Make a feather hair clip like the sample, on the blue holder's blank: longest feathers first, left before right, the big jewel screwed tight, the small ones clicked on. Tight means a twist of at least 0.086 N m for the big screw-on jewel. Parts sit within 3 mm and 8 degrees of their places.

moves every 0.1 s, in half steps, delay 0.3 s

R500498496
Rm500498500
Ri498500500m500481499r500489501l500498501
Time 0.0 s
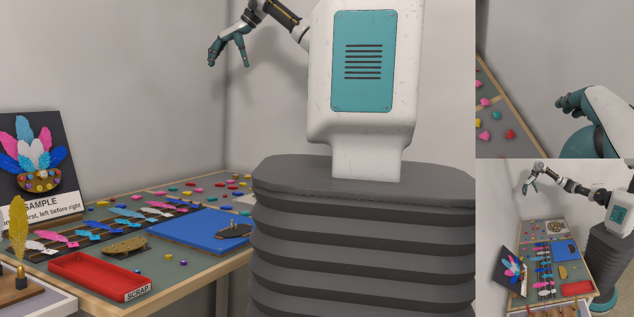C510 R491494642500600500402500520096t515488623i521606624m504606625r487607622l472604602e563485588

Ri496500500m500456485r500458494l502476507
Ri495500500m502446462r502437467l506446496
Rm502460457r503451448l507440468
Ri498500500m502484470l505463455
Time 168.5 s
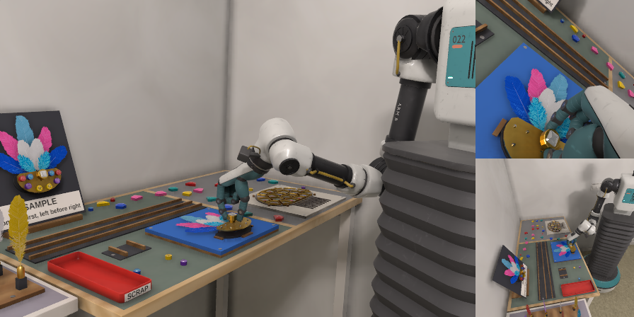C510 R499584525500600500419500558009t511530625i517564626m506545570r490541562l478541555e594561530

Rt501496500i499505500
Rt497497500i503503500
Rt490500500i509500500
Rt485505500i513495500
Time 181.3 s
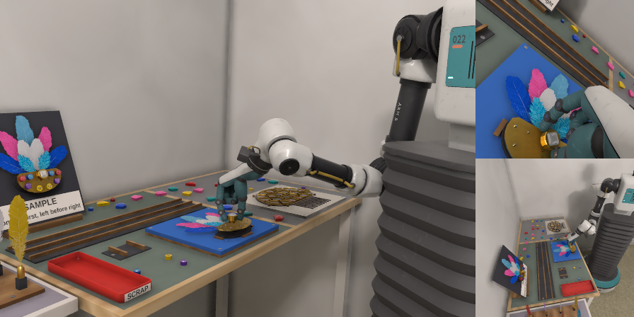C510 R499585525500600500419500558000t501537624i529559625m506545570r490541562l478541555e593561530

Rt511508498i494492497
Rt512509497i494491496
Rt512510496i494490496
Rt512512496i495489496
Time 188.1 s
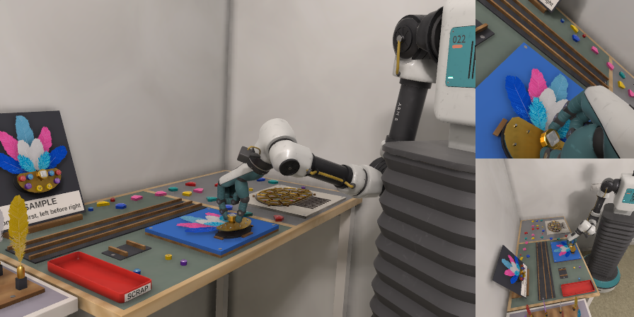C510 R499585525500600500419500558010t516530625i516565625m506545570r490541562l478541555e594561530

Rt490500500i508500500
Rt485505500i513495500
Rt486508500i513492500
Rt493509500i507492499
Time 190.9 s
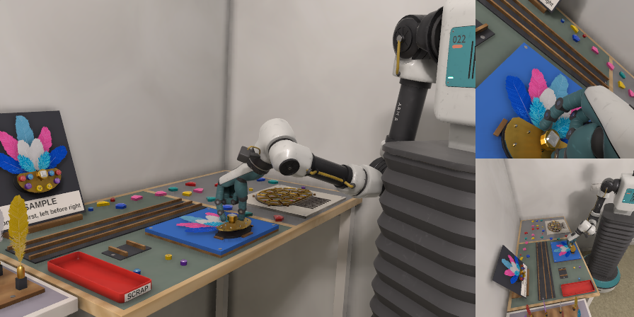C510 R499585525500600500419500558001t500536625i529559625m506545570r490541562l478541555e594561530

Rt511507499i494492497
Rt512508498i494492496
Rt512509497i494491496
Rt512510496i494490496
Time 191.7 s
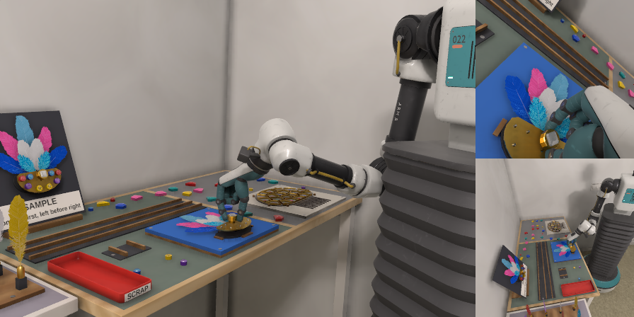C510 R499585525500600500419500558008t510531624i519564626m506545570r490541562l478541555e594561530

Rt501496499i498504500
Rt500496500i499504500
Rt496498500i504503500
Rt489501500i510499500
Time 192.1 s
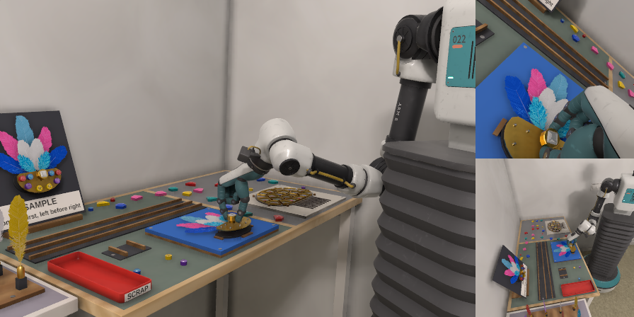C510 R499585525500600500419500558011t515529624i515566626m506545570r490541562l478541555e594561530

Rt485506500i514495500
Rt487508500i512493500
Rt495509500i505492499
Rt504510499i498490498
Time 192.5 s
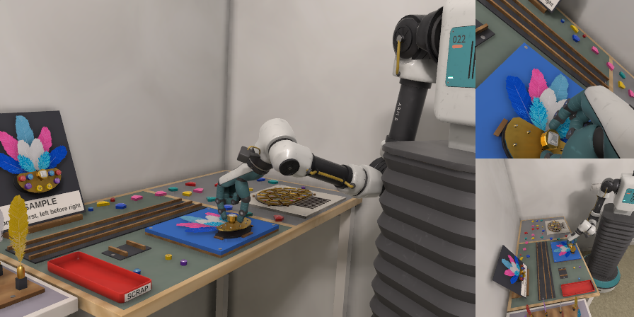C510 R499585525500600500419500558014t508527624i522568626m506545570r490541562l478541555e594561530

Rt510512499i494487497
Rt511507499i494491497
Rt511506499
R501498498t511507499i495492497
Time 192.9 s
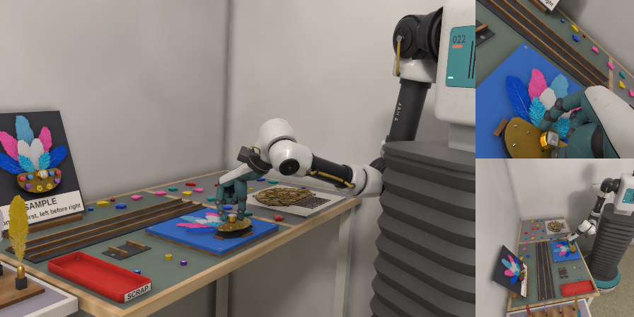C510 R499585525500600500419500558000t501537624i529559625m506545570r490541562l478541555e594561530

Rt511508498i495492496
Rt511509497i494491496
Rt512510496i493491496
Rt512511496i494490496
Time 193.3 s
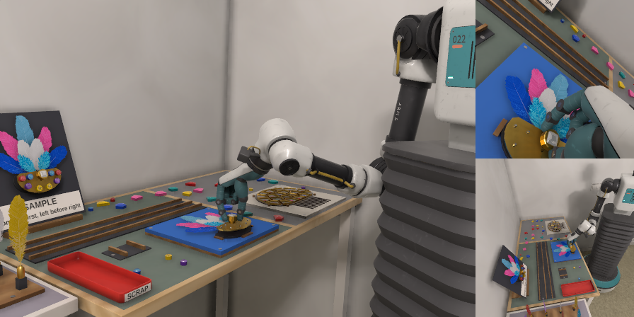C510 R499585525500600500419500558003t504534625i526560626m506545570r490541562l478541555e594561530

Rt511512496i495489496
Rt509513496
Rt504500500i498501500
Rt502498499i499503500
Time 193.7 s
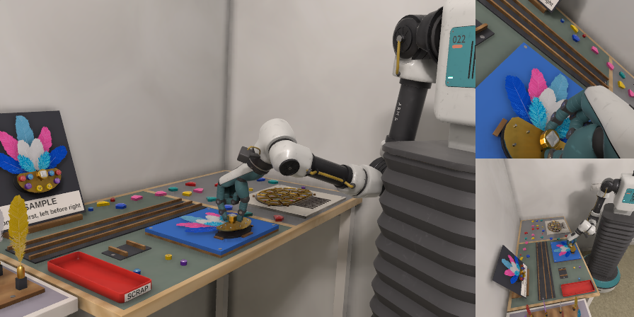C510 R499585525500600500419500558009t511531624i518564625m506545570r490541562l478541555e594561530

Rt501496499i499505500
Rt498497500i501503500
Rt491499500i507501500
Rt486504500i513496500
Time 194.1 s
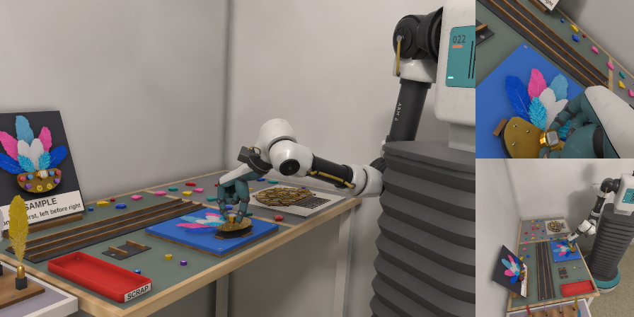C510 R499585525500600500419500558012t515528624i515567625m506545570r490541562l478541555e594561530

Rt486508500i514493500
Rt492509500i508492500
Rt500510500i500491499
Rt508512499i495488497
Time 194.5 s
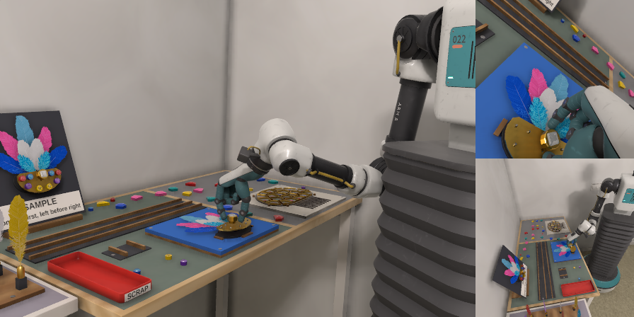C510 R499585525500600500419500558013t504528624i525567626m506545570r490541562l478541555e594561530

Rt510511498i493488496
Rt511507499i495492497
Rt511506499i495492497
Rt512507499i495492497
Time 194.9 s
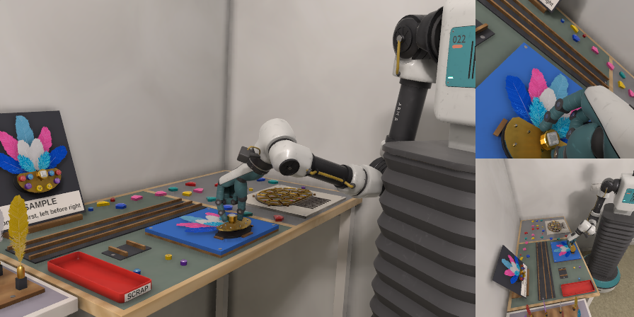C510 R499585525500600500419500558000t501537624i529559625m506545570r490541562l478541555e594561530

Rt512508498i494491497
Rt512509497i494491496
Rt512510496i494490496
Rt511512496i494489496
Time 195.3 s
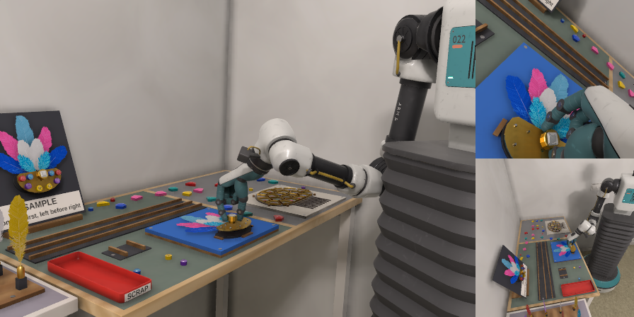C510 R499585525500600500419500558004t504534625i526561626m506545570r490541562l478541555e594561530

Rt510513496
hold
Rt502499499i499502500
Rt501496499i499505500
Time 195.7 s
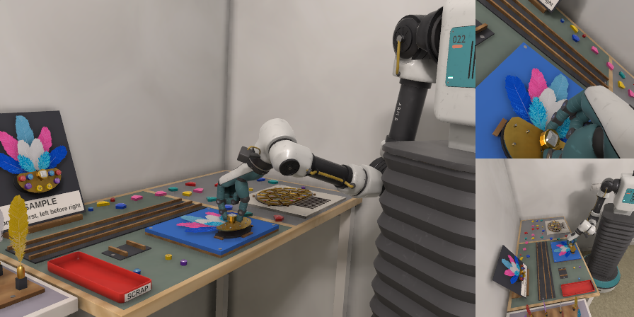C510 R499585525500600500419500558009t512530625i517564626m506545570r490541562l478541555e594561530

Rt500496500i500504500
Rt495498500i505502500
Rt488502500i511498500
Rt484506500i514494500
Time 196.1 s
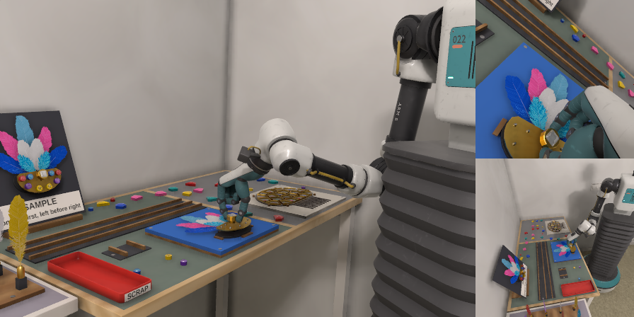C510 R499585525500600500419500558014t515528624i515568626m506545570r490541562l478541555e594561530

Rt489508500i511492500
Rt497509500i504492499
Rt506511499i497490498
Rt510512498i493488496
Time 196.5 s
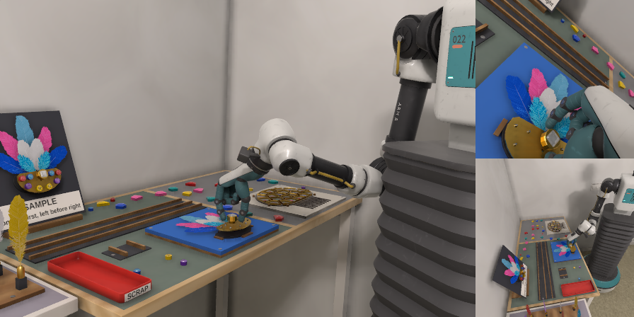C510 R499585525500600500419500558010t501530624i528565626m506545570r490541562l478541555e594561530

Rt511507499i494491497
hold
Rt511507499i495492497
Rt511508498i494492497
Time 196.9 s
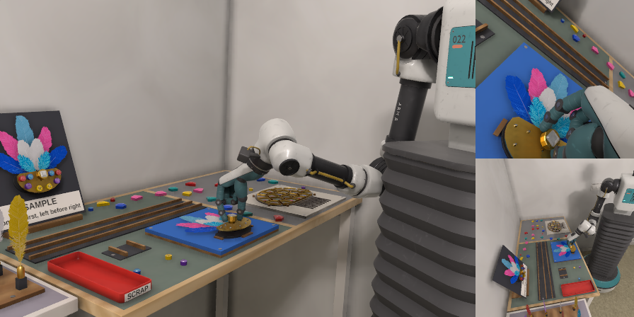C510 R499585525500600500419500558000t501537624i528559625m506545570r490541562l478541555e594561530

Rt511509497i493491496
Rt512510497i494490496
Rt511511496i495489496
Rt510513496i496489496
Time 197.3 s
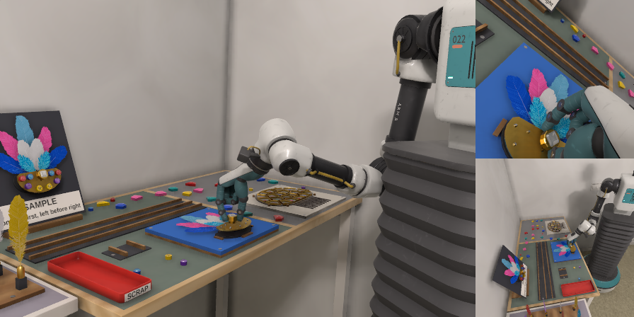C510 R499585525500600500419500558005t506533625i524562626m506545570r490541562l478541555e594561530

hold
Rt503500499i498501500
Rt501497499i499504500
Rt501496499i499504500
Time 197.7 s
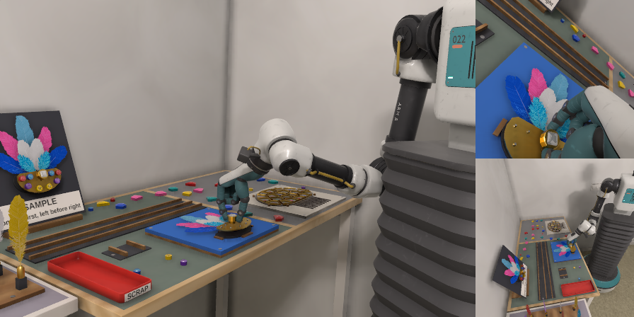C510 R499585525500600500419500558010t514530625i516564626m506545570r490541562l478541555e594561530

Rt497497500i502503500
Rt490500500i508500500
Rt485505500i514496500
Rt486508500i514493500
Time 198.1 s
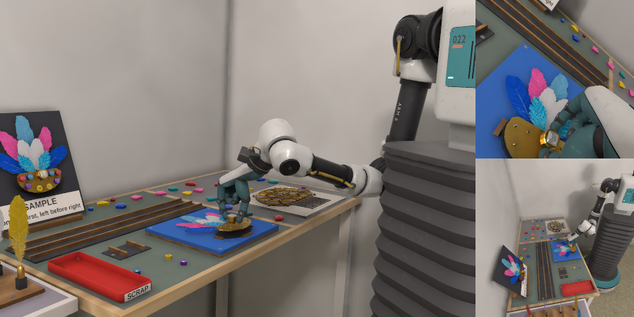C510 R499585525500600500419500558015t516527624i515568626m506545570r490541562l478541555e594561530

Rt493509500i507492499
Rt503510499i499490498
Rt509512499i493488497
Rt510511499i493488497
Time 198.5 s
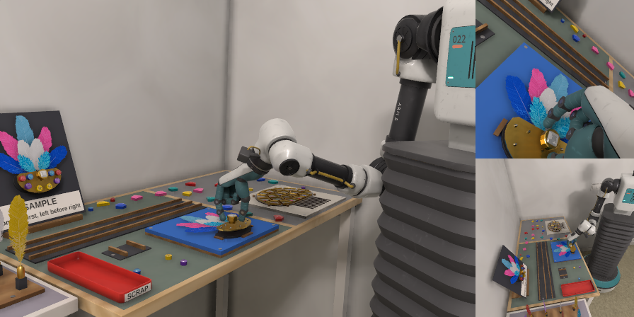C510 R499585525500600500419500558008t499531624i530564626m506545570r490541562l478541555e594561530

Rt511507500i495492498
R501498498t511507499i495492497
Rt512507498i495492496
Rt512508497i494491496
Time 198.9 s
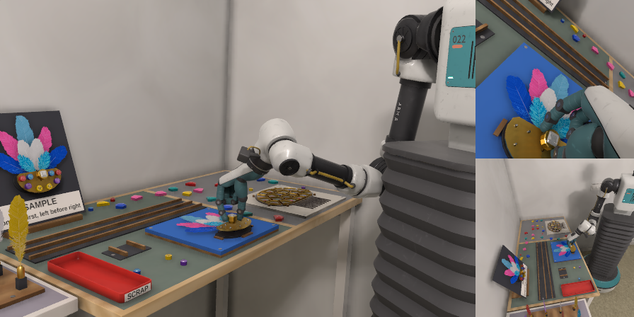C510 R499585525500600500419500558000t501537624i528559626m506545570r490541562l478541555e594561530

Rt512510497i494491496
Rt511511496i494490496
Rt511512496i495489496
hold
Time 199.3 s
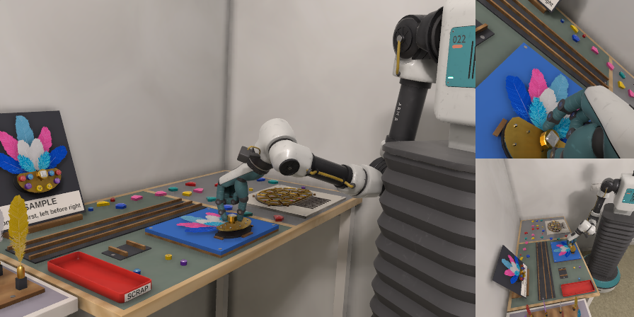C510 R499585525500600500419500558006t507532625i523562626m506545570r490541562l478541555e594561530

Rt507514496
Rt502498499i499503500
Rt501496499i498505500
Rt499496500i500504500
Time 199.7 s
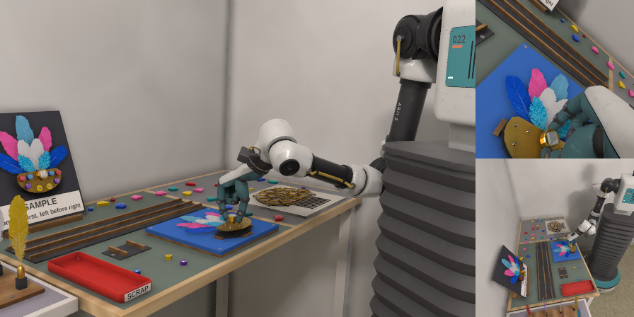C510 R499585525500600500419500558009t515530625i516564625m506545570r490541562l478541555e594561530

Rt493498500i506502500
Rt487503500i512497500
Rt485507500i514493500
Rt490509500i509492500
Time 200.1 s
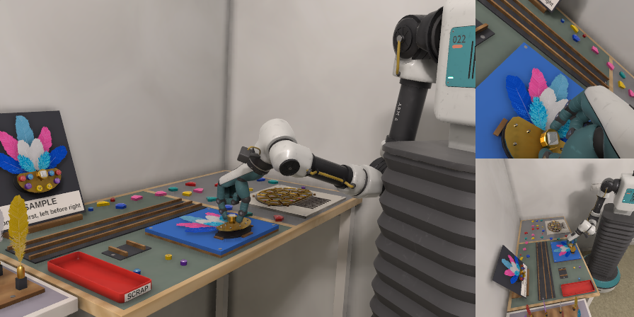C510 R499585525500600500419500558015t515526624i516569625m506545570r490541562l478541555e594561530

Rt499510500i502491499
Rt507512499i496489497
Rt510512498i493488496
Rt511507499i494491497
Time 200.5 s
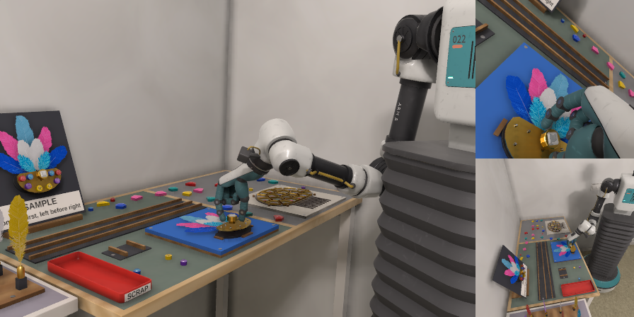C510 R499585525500600500419500558005t499533624i531562626m506545570r490541562l478541555e594561530

Ri494492497
Rt511507499
Rt511508498i494491497
Rt512509497i494491496
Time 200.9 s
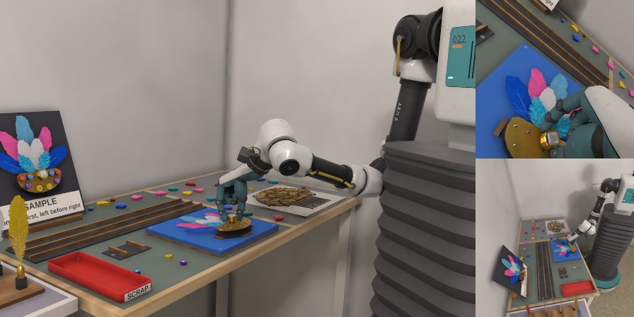C510 R499585525500600500419500558001t502536624i528559625m506545570r490541562l478541555e594561530

Rt513510496i494490496
Rt512511496i494489496
Rt511513496
hold
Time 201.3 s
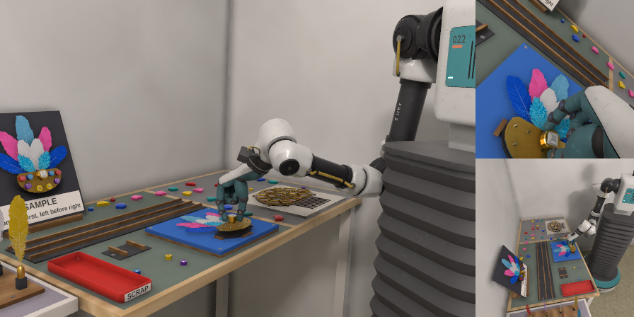C510 R499585525500600500419500558007t507532625i522563626m506545570r490541562l478541555e594561530

Rt503500500i498501500
Rt502497500i499505500
Rt501496500
Rt497497499i504503499
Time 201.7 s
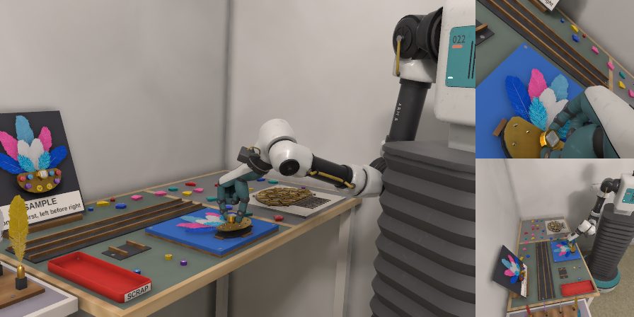C510 R499585525500600500419500558010t515530625i515564626m506545570r490541562l478541555e594561530

Rt489501500i510499500
Rt485506500i514495500
Rt486508500i512493500
Rt495509499i505492499
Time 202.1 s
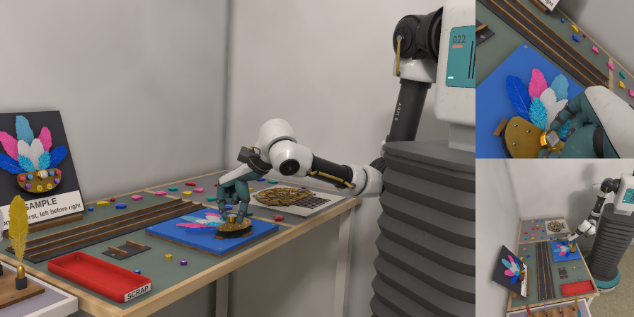C510 R499585525500600500419500558016t513526624i517569625m506545570r490541562l478541555e594561530

Rt504511499i497490498
Rt510512498i493488497
Rt511507500
Ri495492498
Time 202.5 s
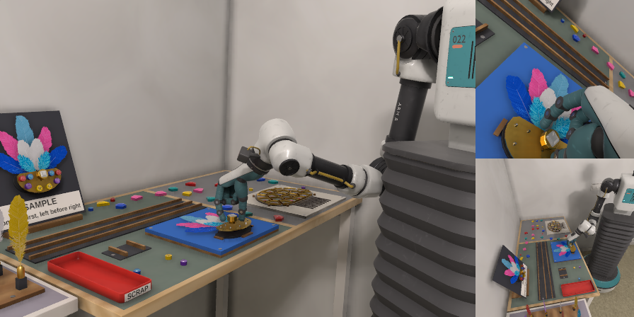C510 R499585525500600500419500558002t499535624i530561625m506545570r490541562l478541555e594561530

R501498498t511507499i495492497
Rt512508498i495492497
Rt512508497i494491496
Rt513509497i494491496
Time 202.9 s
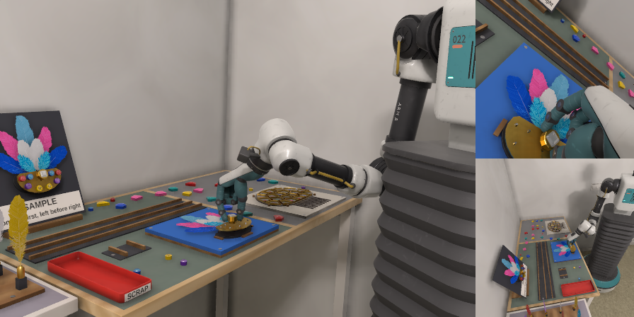C510 R499585525500600500419500558002t502536625i527560626m506545570r490541562l478541555e594561530

Rt512510496i494490496
Rt512512496i495489496
Rt511513496
Rt506500500i498501500
